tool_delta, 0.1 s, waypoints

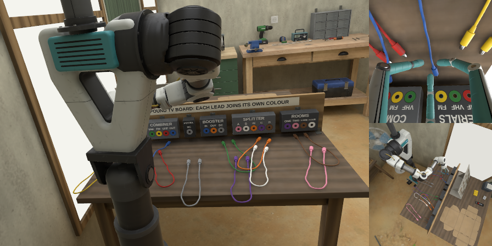R -291 586 1127, 9 92 39, -77 -18 61, 33, tips 0 -23 199, 20 11 199, -19 11 199. Base. Camera 616, -5 40 92, 99 11 0

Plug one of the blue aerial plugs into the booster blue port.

R486499503503516489499t500500500i499500500m501500500 B500500500
